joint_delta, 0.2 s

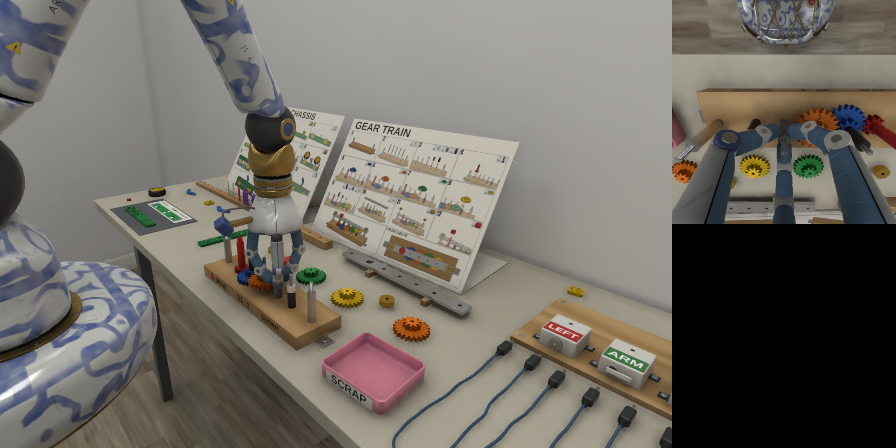R joints 16 27 16 126 -15 29 -48, 424 -13 63, -1 0 -100, 51 86 0, 12, tips 0 -14 146, 12 7 145, -12 7 145. Torso joints 536. Base. Camera 65 -557 415, 62 69 -37, 74 -67 1

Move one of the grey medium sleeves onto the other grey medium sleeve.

R501499501500501501500504t500499500i502501500m498501500 B500500500
